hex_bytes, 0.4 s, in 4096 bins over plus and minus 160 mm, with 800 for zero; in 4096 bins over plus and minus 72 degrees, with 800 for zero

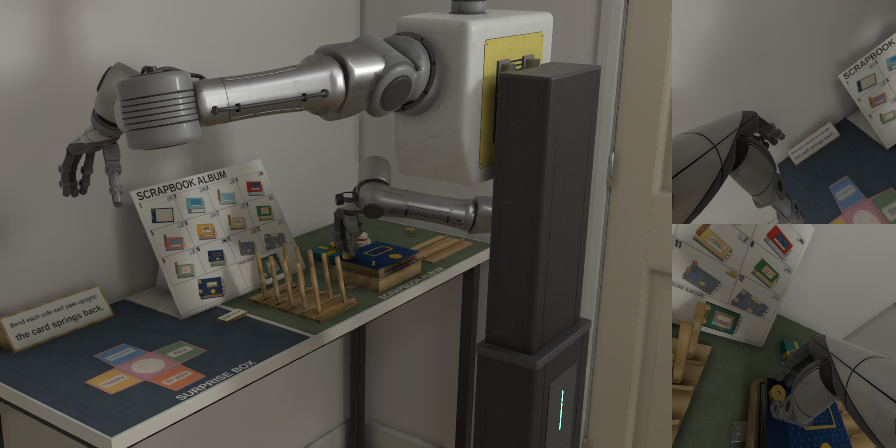R 30 685 2066, 1 100 1, -42 0 91, 29, tips 15 28 134, 26 72 135, 7 74 135, -11 44 67. L -435 427 1607, 0 100 0, 79 0 -62, 104, tips 9 10 133, 25 -112 135, 6 -113 135, -11 -113 131. Base. Camera 766, 0 29 96, 100 0 0

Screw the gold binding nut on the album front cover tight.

7FB7FE7FB80480528AB607FC7F37FE80080080080080080080080081A800800800800800800000800800800800800800800800800800800800800800800
